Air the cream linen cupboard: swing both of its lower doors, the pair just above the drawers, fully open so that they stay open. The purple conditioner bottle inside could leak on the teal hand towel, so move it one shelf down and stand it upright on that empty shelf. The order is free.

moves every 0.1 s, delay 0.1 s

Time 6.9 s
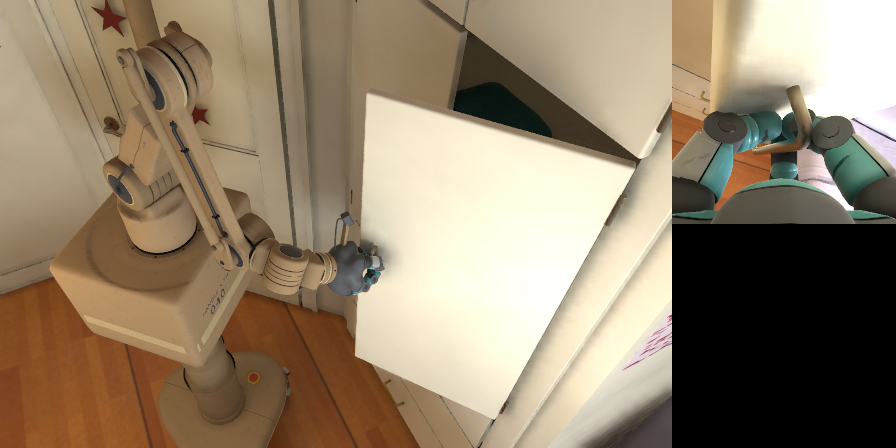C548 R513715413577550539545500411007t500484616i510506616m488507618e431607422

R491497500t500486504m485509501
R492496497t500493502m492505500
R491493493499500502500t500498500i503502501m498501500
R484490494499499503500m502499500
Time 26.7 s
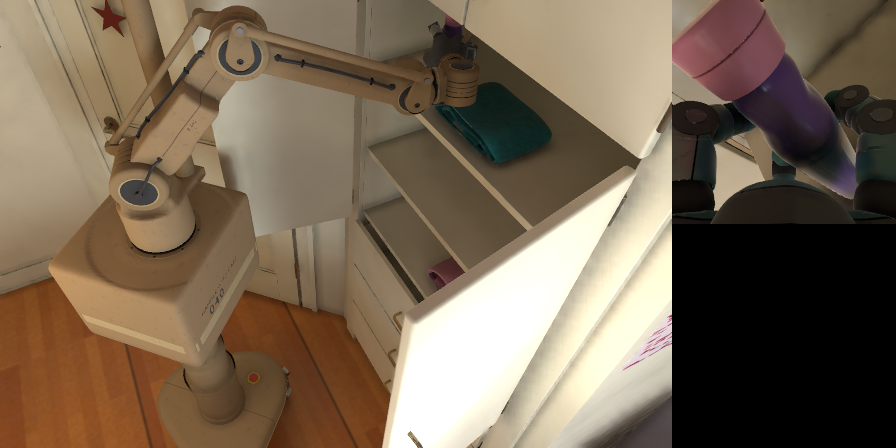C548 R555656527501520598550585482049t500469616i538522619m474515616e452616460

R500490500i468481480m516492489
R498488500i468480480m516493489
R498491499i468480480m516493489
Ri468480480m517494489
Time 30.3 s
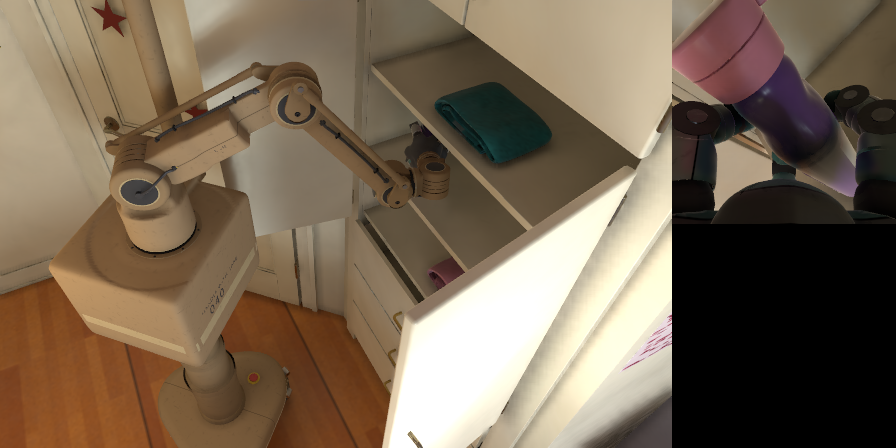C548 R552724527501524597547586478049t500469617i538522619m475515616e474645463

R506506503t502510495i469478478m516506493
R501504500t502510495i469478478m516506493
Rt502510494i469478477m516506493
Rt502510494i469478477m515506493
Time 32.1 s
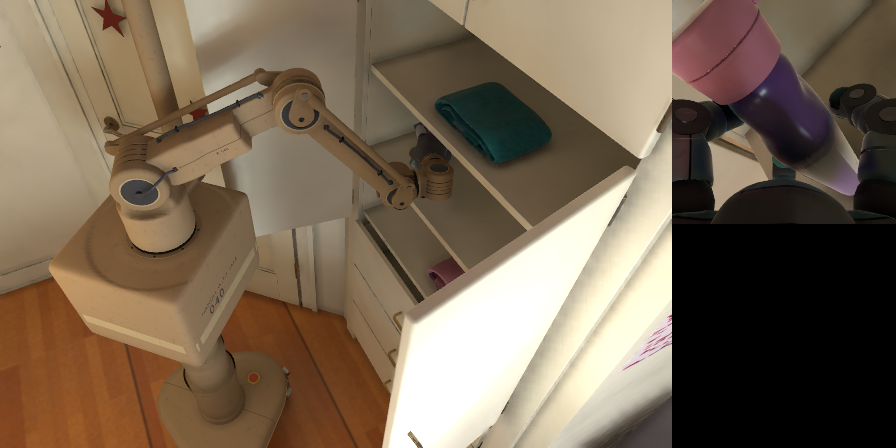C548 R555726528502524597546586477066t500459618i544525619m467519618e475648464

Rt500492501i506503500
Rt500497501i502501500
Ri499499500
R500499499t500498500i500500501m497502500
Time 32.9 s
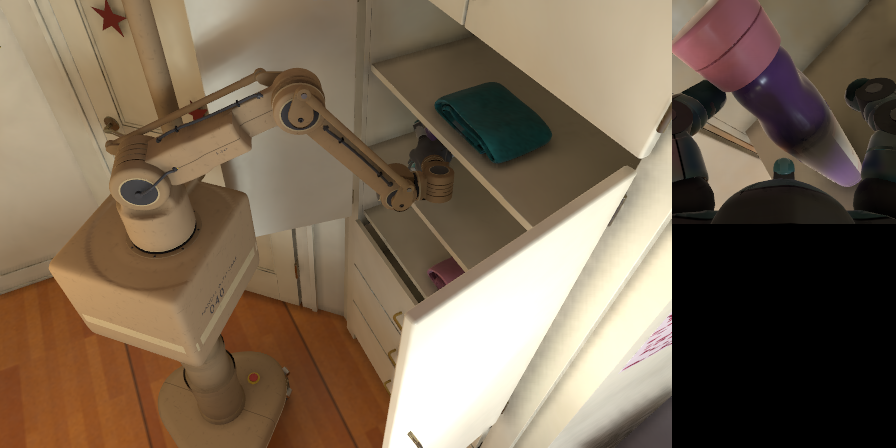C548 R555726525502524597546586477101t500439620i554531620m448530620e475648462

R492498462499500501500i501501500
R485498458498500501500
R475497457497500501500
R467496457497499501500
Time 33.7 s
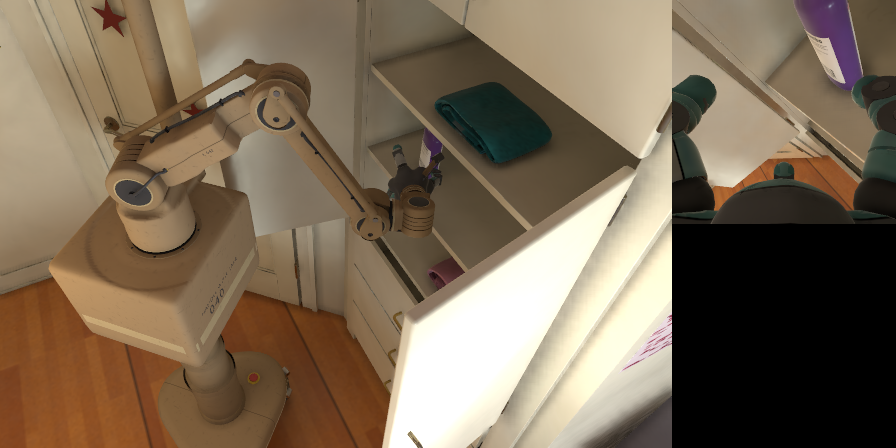C548 R537722492502529596545585473112t500434620i558533620m442533620e468634446

R471489480
R480492486499499500500
R490496493
R496498498
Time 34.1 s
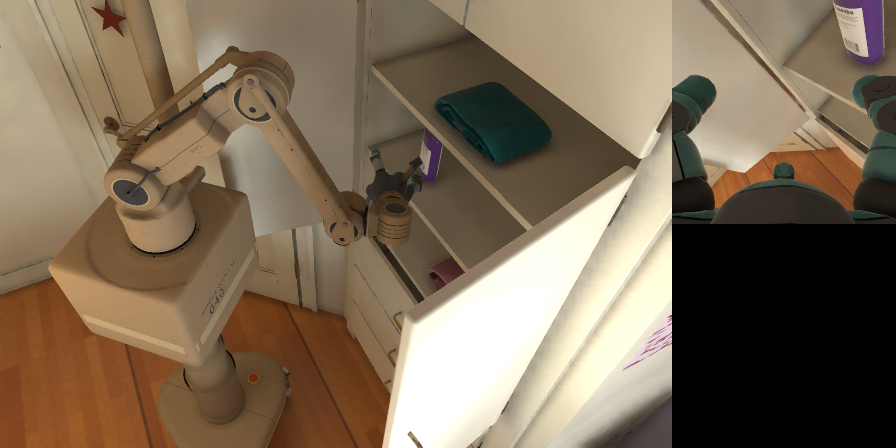C548 R524718483502530595545585472112t500434620i558533620m442533620e462626441

hold
hold
hold
hold
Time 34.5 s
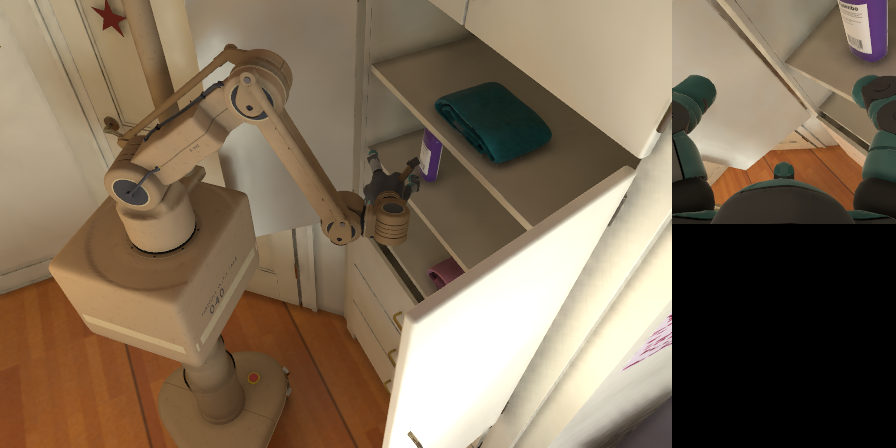C548 R523718483502531595545585472112t500434620i558533620m442533620e461625441

hold
hold
hold
hold
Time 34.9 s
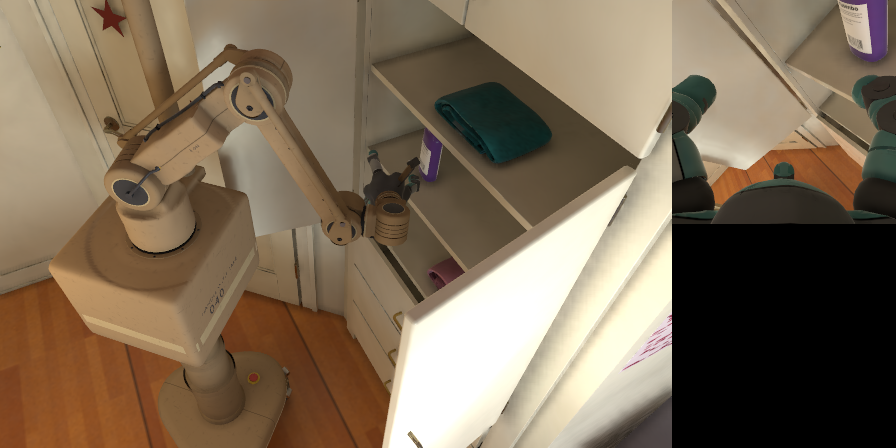C548 R523718483501531595545585472112t500434620i558533620m442533620e461625441

done
